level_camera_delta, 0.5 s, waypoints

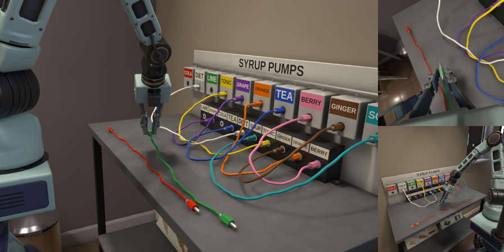R -115 276 968, -11 87 48, 97 0 24, 15. Base. Camera 1221, 1 27 96, 100 -2 0

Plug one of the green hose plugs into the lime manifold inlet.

R548433622501565501485 B500500500
